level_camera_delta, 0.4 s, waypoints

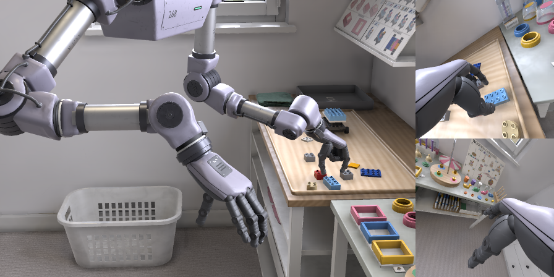R 35 477 872, 0 100 0, 89 0 -47, 96, tips 15 -12 123, 26 105 124, 5 106 125, -16 106 122, -40 102 103. L 376 669 1575, 0 100 0, -94 0 -34, 28, tips 15 -17 124, 23 -76 125, 5 -44 74, -11 -40 66, -27 -38 60. Base. Camera 732, 0 34 94, 100 1 0

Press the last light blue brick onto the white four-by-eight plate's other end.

L499518500500500500501t500500500i500500500m500500500r500500500l500500500
